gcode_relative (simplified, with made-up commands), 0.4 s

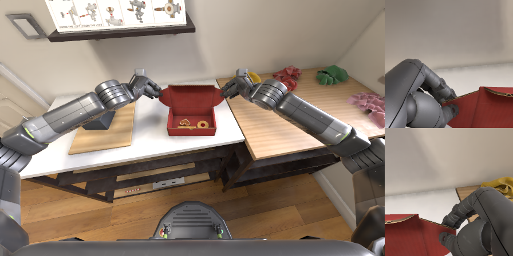R 578 -136 157, 31 57 -76, 94 -30 16, 0, tips 16 41 123, 21 52 125, 8 53 126, -13 49 122, -28 49 109. L 577 138 158, 32 -57 -75, -94 -31 -16, 0, tips 15 -41 123, 21 -52 126, 4 -53 125, -13 -48 122, -28 -49 109. Base. Camera 105 0 537, 60 0 -80, -1 -100 0

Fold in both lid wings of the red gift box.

T1 G91 G1 X-5.8 Y1.6 Z-0.1 A4.4 B-0.1 C-8.3 S0.0
T1 M100 (middle) 0.2 -1.2 -1.1
T1 M100 (ring) 1.0 -2.8 -1.4
T2 G91 G1 X-6.4 Y-1.1 Z-0.3 A-4.3 B-0.1 C8.2 S0.0
